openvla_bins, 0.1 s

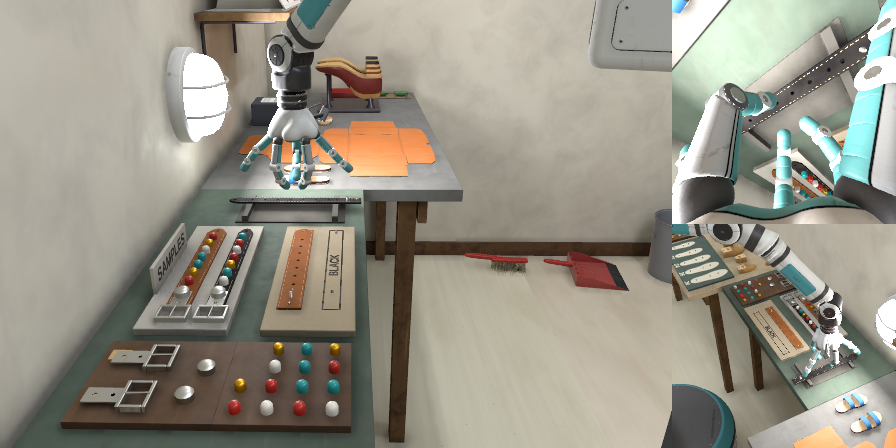R -85 -94 1172, 1 92 40, -3 40 -92, 38, tips 0 -27 146, 111 -36 131, 16 22 147, -16 22 147, -111 -36 130. Base. Camera 437, -1 -92 -40

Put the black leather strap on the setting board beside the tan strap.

128 133 130 128 128 128 62 128 128 128 128 128 128 128 128 128 128 128 128 128 128 128 128 128 128
